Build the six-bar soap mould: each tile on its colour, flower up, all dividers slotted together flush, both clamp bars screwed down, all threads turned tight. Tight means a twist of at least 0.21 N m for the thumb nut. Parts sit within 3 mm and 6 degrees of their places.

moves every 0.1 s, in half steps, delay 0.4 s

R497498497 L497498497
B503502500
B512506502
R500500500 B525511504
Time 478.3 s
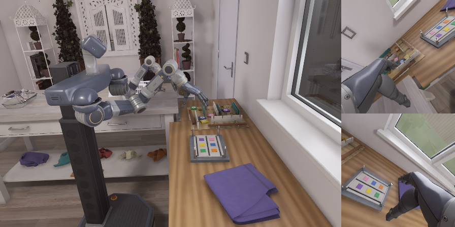C524 R526615529500600500599500489096t515488623i521606624m504606625r487607622l472604602e448616549 L488628646500600500401500511096t515512623i521394624m504394625r487393622l472396602e414634664

B536516505
L510504502 B544521505
B549524506
B552524507
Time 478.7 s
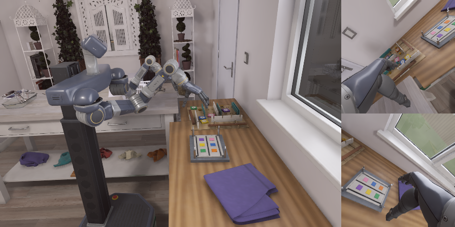C524 R528614530500600500599500490096t515488623i521606624m504606625r487607622l472604602e450616550 L490627648500600500401500510096t515512623i521394624m504394625r487393622l472396602e416634665

B551524507
B547522507
B540519506
B531514504
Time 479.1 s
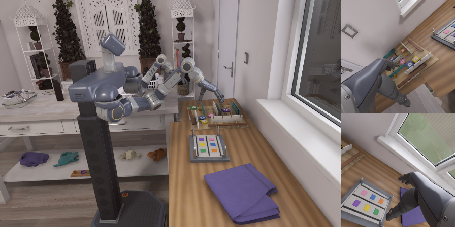C524 R554615542500600500600500492096t515488623i521606624m504606625r487607622l472604602e475616560 L514628659499600500400500508096t515512623i521394624m504394625r487393622l472396602e439634675

B520509502
B509504501
hold
hold
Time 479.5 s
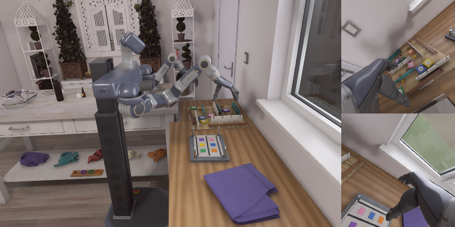C524 R572615551499600500600501493096t515488623i521606624m504606625r487607622l472604602e491616567 L530628667499600500400499507096t515512623i521394624m504394625r487393622l472396602e452634681

hold
hold
hold
hold
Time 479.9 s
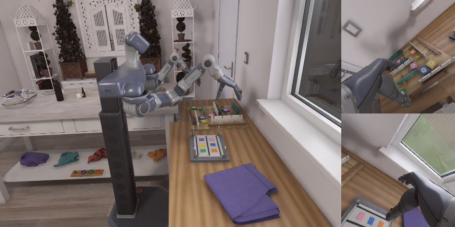C524 R575614552500600500600500494096t515488623i521606624m504606625r487607622l472604602e496616569 L532627668500600500400500507096t515512623i521394624m504394625r487393622l472396602e457634683

hold
hold
R497496497 L497496497
R499488499e501488499 L499486499e501488499
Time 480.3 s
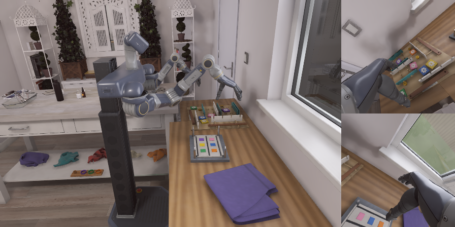C524 R575615553500600500600500494096t515488623i521606624m504606625r487607622l472604602e496616569 L533628668499600500400499507096t515512623i521394624m504394625r487393622l472396602e457634683

R499474499e500474500 L499472499e501474499
R497460497e500460500 L499460499e500462500
R497450497e503452500 L497450497e503454503
R497448497e504452499 L497446497e504452504
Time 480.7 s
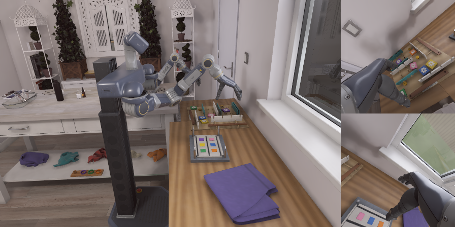C524 R575614553500600500600500494096t515488623i521606624m504606625r487607622l472604602e497616569 L533627668500600500400500507096t515512623i521394624m504394625r487393622l472396602e457633683

R497454497e501458499 L497454497e504458502
R497460497e501460499 L499460499e501462499
R499458499e500458500 L499458499e500460500
R496458498e500460500 L497458497e500460500
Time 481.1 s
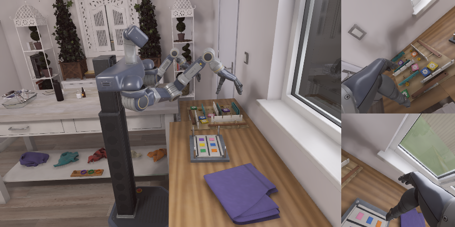C524 R575603553500600500600500494096t515488623i521606624m504606625r487607622l472604602e497605569 L533616668500600500400500506096t515512623i521394624m504394625r487393622l472396602e458622684

R496462498e500462500 L496460498e499462499
R497460497e500460500 L496458498e500460500
R497460497e501460499 L497460497e500462500
R499460499e501462499 L497462497e501462499
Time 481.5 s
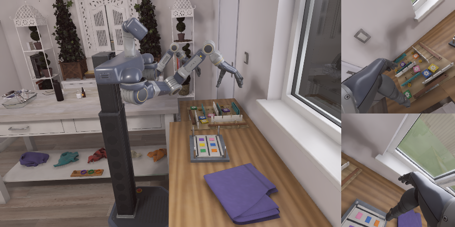C524 R575595553500600500600500494096t515488623i521606624m504606625r487607622l472604602e497598569 L533608668500600500400500507096t515512623i521394624m504394625r487393622l472396602e458616684

R499466499e499466499 L497466497e500466497
R497478497e496476501 L499478499e496476496
hold
hold
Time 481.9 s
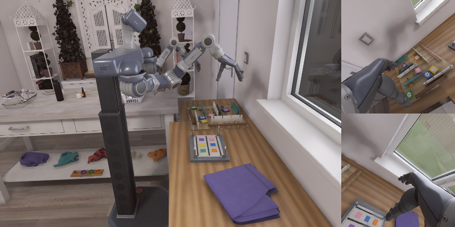C524 R575586553500600500600500494096t515488623i521606624m504606625r487607622l472604602e497589569 L533600668500600500400500507096t515512623i521394624m504394625r487393622l472396602e458607684

hold
L497496497
hold
B500498500
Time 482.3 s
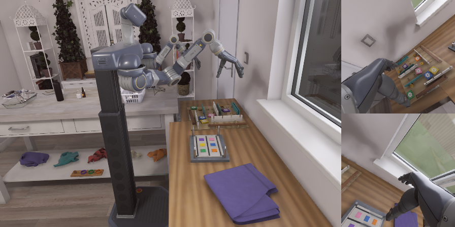C524 R575583553500600500600500494096t515488623i521606624m504606625r487607622l472604602e496584569 L533596668500600500400500507096t515512623i521394624m504394625r487393622l472396602e457602683

B500488503
L497496497 B500473507
B501459511
B501451513
B501448514
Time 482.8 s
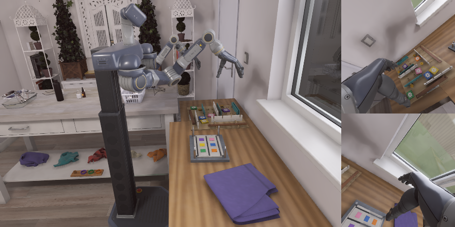C524 R575583553500600500600500494096t515488623i521606624m504606625r487607622l472604602e497584569 L533596668500600500400500507096t515512623i521394624m504394625r487393622l472396602e457602683

B501453512
B501464510
B500480506
hold
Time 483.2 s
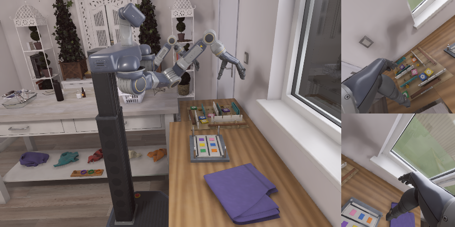C524 R575583540500600500600500497096t515488623i521606624m504606625r487607622l472604602e496584555 L529596655500600500400500503096t515512623i521394624m504394625r487393622l472396602e453601668

hold
hold
hold
hold
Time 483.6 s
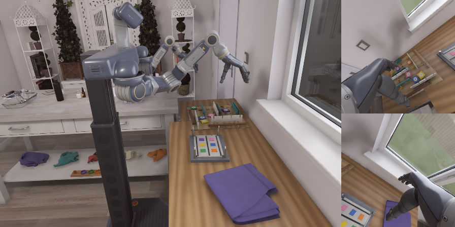C524 R575583526500600501600500500096t515488623i521606624m504606625r487607622l472604602e495584540 L525595640500600500400500500096t515512623i521394624m504394625r487393622l472396602e449602651

hold
hold
hold
hold
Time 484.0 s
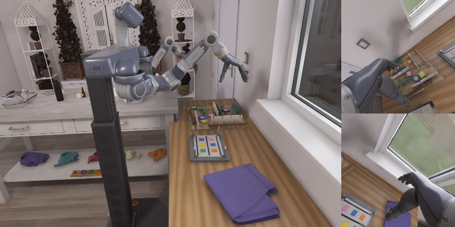C524 R575583530500600499600500500096t515488623i521606624m504606625r487607622l472604602e495584541 L525596643500600499400500500096t515512623i521394624m504394625r487393622l472396602e449602652

hold
R497502494 L499502496
R497514494e501516499 L497512494e501516501
R497532497e501532499 L496530496e501532501
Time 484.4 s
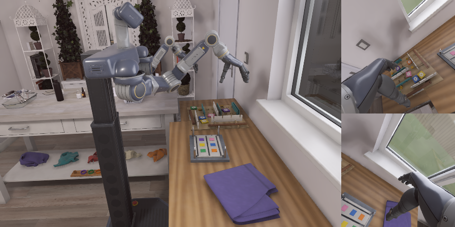C524 R575583529500600500600500500096t515488623i521606624m504606625r487607622l472604602e495584541 L525596642500600500400500501096t515512623i521394624m504394625r487393622l472396602e449602652

R499544499e500544500 L499542499e500544500
R499546499e500546500 L500546500e500548497
R496546498e499546499 L499546499e500546497
R497538497e500538500 L496536496e500540500
